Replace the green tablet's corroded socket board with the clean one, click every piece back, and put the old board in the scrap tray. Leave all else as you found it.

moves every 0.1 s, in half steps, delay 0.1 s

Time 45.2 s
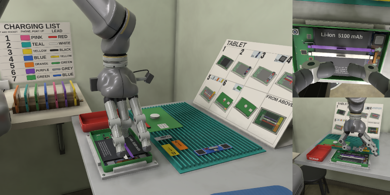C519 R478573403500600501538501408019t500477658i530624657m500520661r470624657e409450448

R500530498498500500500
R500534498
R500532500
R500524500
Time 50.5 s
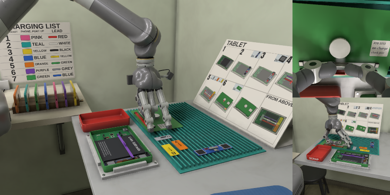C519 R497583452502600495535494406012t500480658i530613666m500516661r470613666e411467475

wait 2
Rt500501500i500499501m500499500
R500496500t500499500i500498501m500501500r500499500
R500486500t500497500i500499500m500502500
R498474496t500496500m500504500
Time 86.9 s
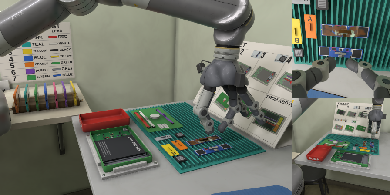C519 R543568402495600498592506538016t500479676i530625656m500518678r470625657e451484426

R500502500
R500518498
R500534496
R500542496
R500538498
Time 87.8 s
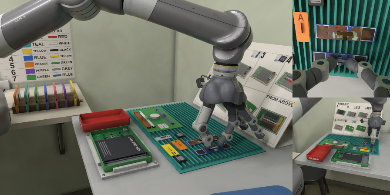C519 R543579401495600498592506538016t500479676i530625657m500518678r470625657e453487426

Rm500501500
hold
Rt500505500m500496500
hold
Rt500505500m500495500
Rt500506500m500500499
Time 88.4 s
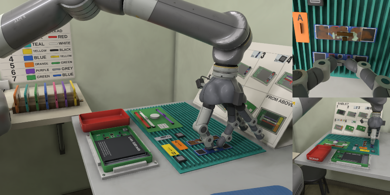C519 R543579401495600498592506538011t500482676i530625657m500516678r470625657e453487426

Rt500506500
Rt500506500m500501500
Rt500506500
Rt500502499m500498500
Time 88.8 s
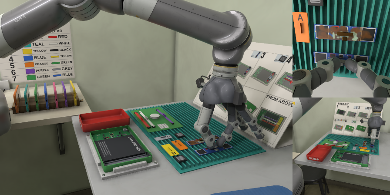C519 R543579401495600498592506538006t500487676i530625657m500517678r470625657e453487426

Rt500504498i500495504m500493498r500495504
Ri500493506m500492497r500493506
Ri500493506r500493506
Ri500492506r500492506
Rt500504498i500492506r500492506
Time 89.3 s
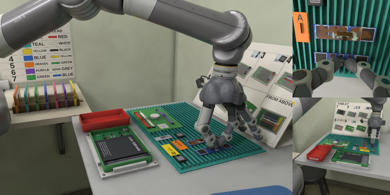C519 R543579401495600498592505538005t500487676i530619662m500516677r470619662e453487426

Ri500492506r500492506
R498502500i500492505r500492505
Ri500492505r500492505
R500500500
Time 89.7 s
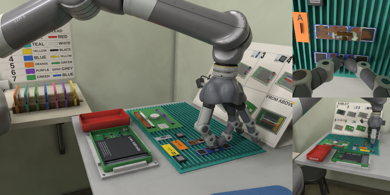C519 R543579401495600498592505538005t500487676i530610668m500516677r470610668e453487426

R500498500i500494503r500494503
R500496500
R496484498i500496502r500496502
R490474496
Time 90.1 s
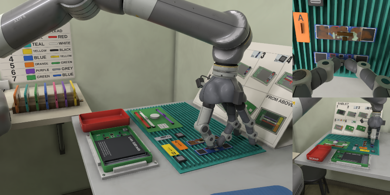C519 R543579401495600498592506538005t500487676i530602673m500516677r470602673e453487426

R470470492
R446472487
R426476481
R412482477e444428511
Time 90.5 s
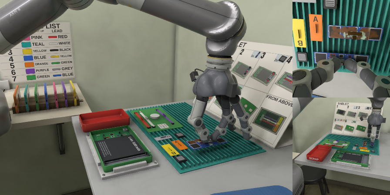C519 R536573399495600498592505538005t500487676i530601673m500516677r470600673e448478427

R406488475e440432509
R406492475e440438503
R406496473e442446497
R408500475e444452495
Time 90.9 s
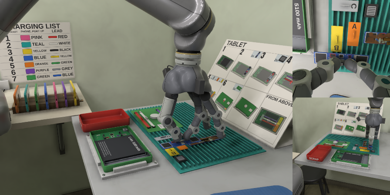C519 R516570394496600498592505538005t500487676i530601674m500516677r470600674e434462428

R416502477e450460493
R424504479e456466494
R434506483e462474494
R444506485e470480494
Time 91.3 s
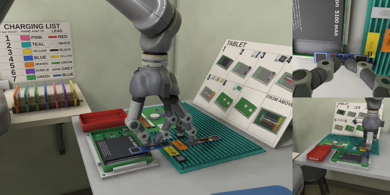C519 R497571388496600498592505538005t500487676i530601674m500516677r470600674e423453427

R456508488
R466510490
R478512494
R490514496
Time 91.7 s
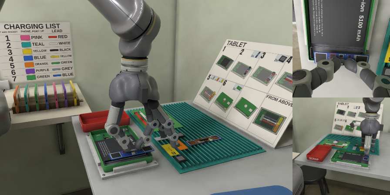C519 R487572386495600498592505538005t500487676i530601674m500516677r470600674e417449425

hold
hold
hold
R496504502
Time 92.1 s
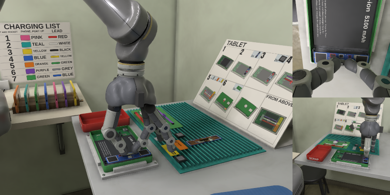C519 R486574385495600498592506538005t500487676i530601674m500516677r470600674e417449425

R494508502
R494510502
R498508500
R500506498
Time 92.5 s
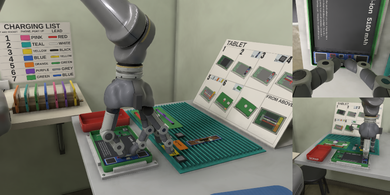C519 R485576386495600498592506538005t500487676i530601674m500516677r470600674e417449425

R500506498
R502504498
R502502498
R502500496
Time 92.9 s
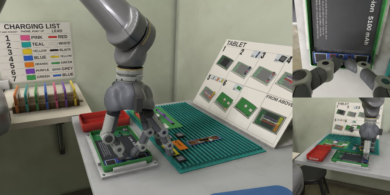C519 R485577385495600498592506538005t500487676i530601674m500516677r470600674e418450425

hold
R500502498
R498504500
R498506502
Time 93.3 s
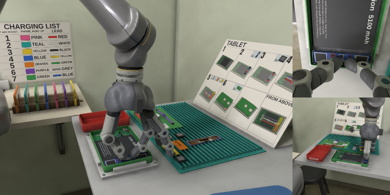C519 R485577385495600498592506538005t500487676i530601674m500516677r470600674e419450425

R498506504
R498504504
R498502502
R500504502
R502504500
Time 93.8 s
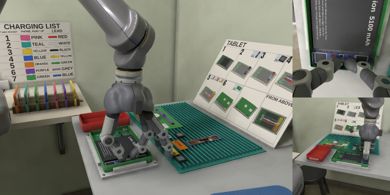C519 R485578385495600498592505538005t500487676i530601674m500516677r470600674e419450425

R504504500
R506504500
R502502500
R498502500
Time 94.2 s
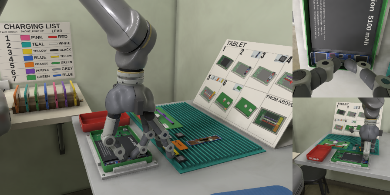C519 R485578385495600498592506538005t500487676i530601674m500515677r470600674e419451425

hold
R498502500
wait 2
R498500500t500504498i500502499m500495498r500502499
R498496500t500499499i500511493m500498500r500511493
R500484500t500495500i500519488m500501501r500516490
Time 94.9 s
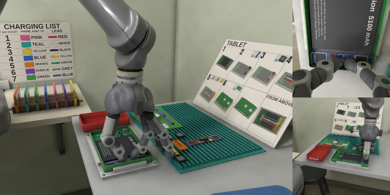C519 R485578385495600498592506538005t500487676i530601673m500515677r470601673e419450425

R506470500t500493500i500519487m500502501r500516489
R528460504i500515489r500513490
R552458507m500502500r500510492
R578468509
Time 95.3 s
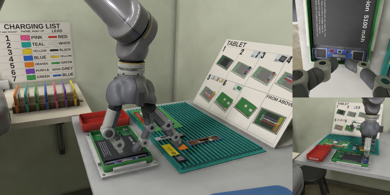C519 R487573385495600498592505538012t500482676i530621661m500517678r470617662e418449425

R594480509500500502500
R600492511r500502499
R596498511
R576500509500498500500
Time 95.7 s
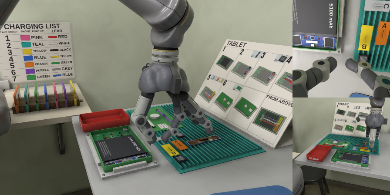C519 R507568388494600498592507538014t500480676i530625657m500518678r470624657e429457426

R550500505
R524500502
hold
hold
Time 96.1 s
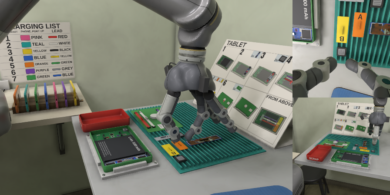C519 R519568389493600497592507538014t500480676i530625657m500518678r470625657e437465425

hold
R500520500e508508508
R502540498
R502548498
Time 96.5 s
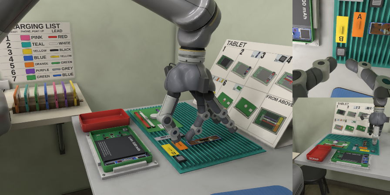C519 R519569389494600498592507539014t500480676i530625657m500518678r470625657e438465426

R500544498
R498532500
R500522500
R500510500
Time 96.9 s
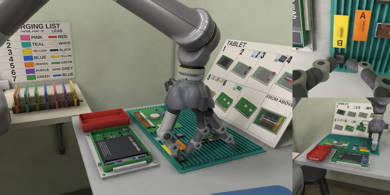C519 R519578389493600498592507538014t500480676i530625657m500518678r470625657e441469426

hold
hold
hold
Rt500504500m500496500
Rm500495500
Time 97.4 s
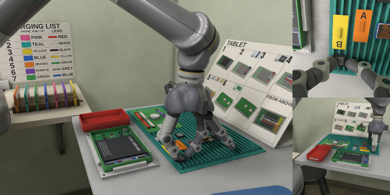C519 R519580389494600497592507539014t500480676i530625657m500518678r470625657e441469426

Rt500504500
Rt500505500m500495500
Rm500499500
Rt500504500
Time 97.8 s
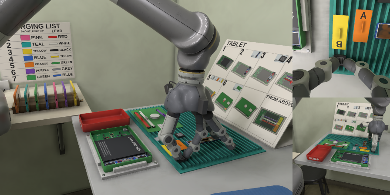C519 R519580389494600497592507539005t500485676i530625657m500514678r470625657e441469426

Rt500505500m500501499
Rt500501500m500498499
Rt500501499i500498501m500495498r500498502
Ri500497503r500497503
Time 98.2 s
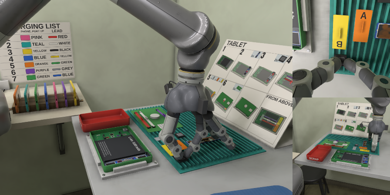C519 R519579389494600497592507538003t500488676i530625657m500514678r470625657e441469426

Ri500497503r500496503
Ri500494505m500498500r500497503
Ri500497503r500498502
R500500500r500496503
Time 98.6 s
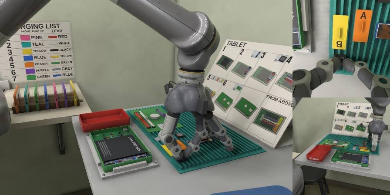C519 R519580389494600497592507539002t500487676i530619662m500512677r470621660e441469426

R500498500r500498502
hold
R498494500r500503497
R496482500
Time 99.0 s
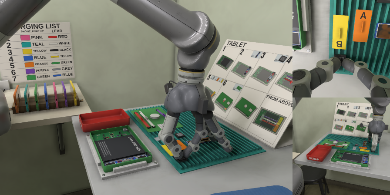C519 R519579389494600498592507538001t500487675i530618663m500512678r470617664e441469426

R488470498
R464466494
R438466489
R414474485
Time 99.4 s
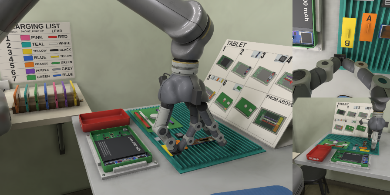C519 R513573388494600497592507539001t500487675i530618663m500512678r470614666e437465426

R402484483
R402492485500502502500
R408498485
R420506487
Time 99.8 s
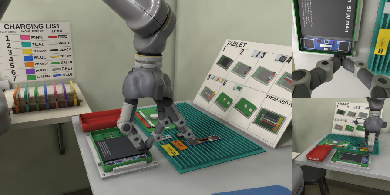C519 R493570384494600498592506538001t500487675i530618663m500512678r470614666e422452425

R432510489
R446512491
R458514492
R476516496500502500500
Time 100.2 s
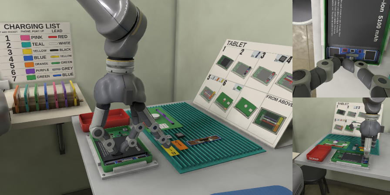C519 R479572382494600498592506538001t500487675i530618663m500512678r470614666e413446423

R490516498
R498510500
hold
hold
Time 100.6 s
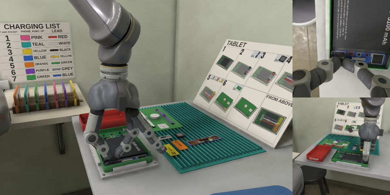C519 R476575382494600498593506537001t500487675i530618663m500512678r470614666e412446423

hold
R498508498498500502500
R498516498498500504500e518512512
R500516500
R500512502
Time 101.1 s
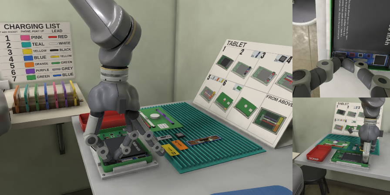C519 R476577381493600497593508537001t500487675i530618663m500512678r470614666e414447424

hold
hold
R500500500i500502498r500505496
R500498500t500499500i500503497m500500499
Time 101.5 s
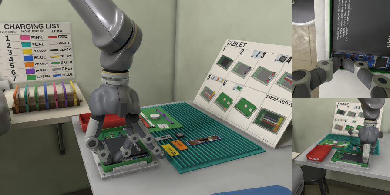C519 R476578382492600497593508537001t500487675i530618663m500512678r470614666e415448424

R500496500t500497500i500505496m500502500
R500494500t500495500i500509492m500504500r500505496
R500492500502500498500m500504501r500505496
R502492500502500494500i500505496r500505496
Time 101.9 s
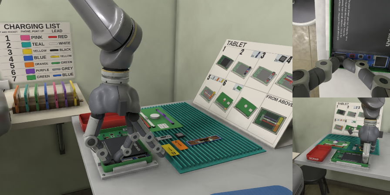C519 R476577382493600497593508537007t500484675i530621661m500514678r470616665e415448424

Ri500504496r500505496
R500498502i500502498r500505496
Rr500505496
Rr500505496
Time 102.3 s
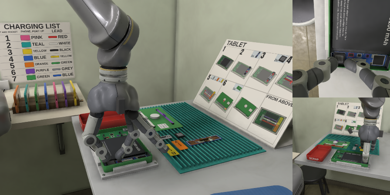C519 R476576382495600498593506537010t500482675i530624657m500515678r470621661e413447424

Rt500503500m500496500
Rt500504500m500495500
Rm500495500
Rt500504501m500494500
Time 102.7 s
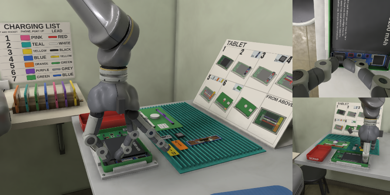C519 R476576382495600498593506537005t500484675i530625657m500512678r470623659e413447424

Rt500504501m500495500
Rt500504500
Rt500501499m500498499
R500506500t500503499i500497503m500495498r500499500
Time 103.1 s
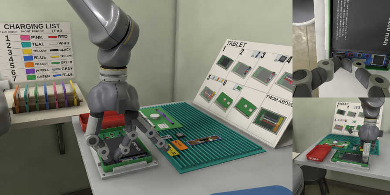C519 R476576382495600498593506537000t500487676i530625657m500508679r470623659e413447424

R500510500i500494505r500498501
R500514500500498500500t500503499r500498501
R498516500i500497502r500501499
R498522500i500496503
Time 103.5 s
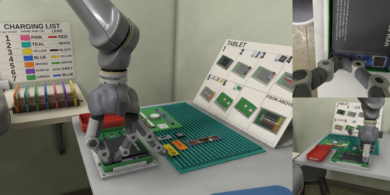C519 R476578382495600498592505538000t500487676i530619662m500507678r470616664e414447424

R498526500r500504497
R498528500
hold
hold
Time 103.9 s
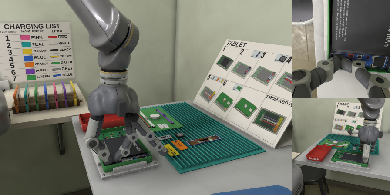C519 R476578382495600498592505538000t500487675i530616664m500507677r470619662e414447424

R500498502502506500500t500502500m500498500
R506472506502516500500t500498500i500504497m500503500r500502498
R526456520500532500500t500494500i500508494m500509500r500504496
R546456539500550500500t500493500i500508493m500510500r500505496
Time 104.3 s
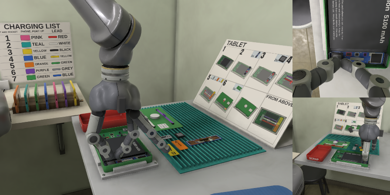C519 R478574383495600499595505529000t500487676i530617663m500509678r470619662e413447424

R567472555500564500500
R577482563500572500500
R579488567500576502500t500498500
R581492567500576502500r500501499
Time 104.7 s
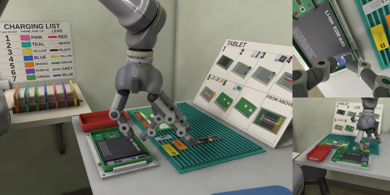C519 R493568395494600501598506480014t500481676i530624657m500518678r470624658e418450431

R581496567500576500500i500501500e547548553
R579498567502576498500e543550552
R577500567502574498500
R573502563502570500500
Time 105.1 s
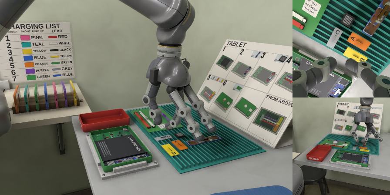C519 R510567410495600505570507429015t500480676i530625656m500518678r470624657e428461443

R557502551502556500500
R538502534500538498500
R518498514500520498500
hold
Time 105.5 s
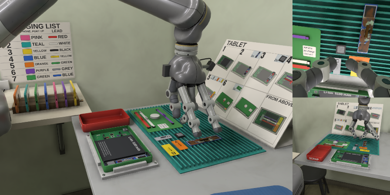C519 R522568420497600506539507408015t500480676i530625657m500518678r470624657e435471450

R500500500
hold
R500504500
R502520500500498498500
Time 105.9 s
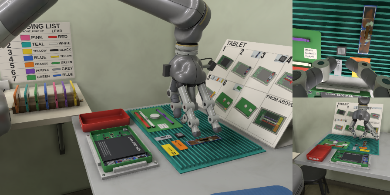C519 R522568420497600506538507408015t500480676i530625657m500518678r470624657e435471450

R502538500
R500546500
R500544498
R500534498
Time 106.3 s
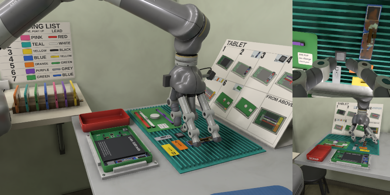C519 R522576420497600506539507408015t500480676i530625657m500518678r470624657e437473450

R500522500
R498512500
hold
R500500500
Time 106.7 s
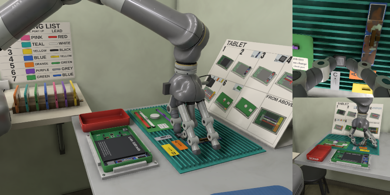C519 R522580420498600506539507408014t500480676i530625657m500517678r470624657e439475451

hold
Rt500504500m500496500
Rt500505500
Rm500495500
Rt500505500m500501500
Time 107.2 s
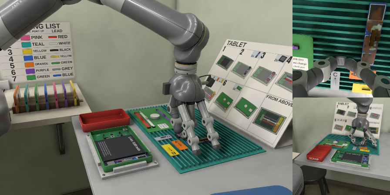C519 R522580420498600506539507408010t500482676i530625657m500516678r470624657e439475451

Rt500505500m500501500
Rt500505500
Rt500505500
Rt500501499m500497499
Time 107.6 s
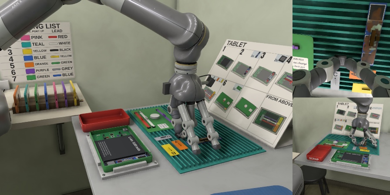C519 R522580420498600506539507408006t500487676i530625657m500516678r470624657e439475451

Rt500501499i500497502m500496499r500496503
Ri500496503r500495504
Ri500495504r500494505
Ri500494505r500495504
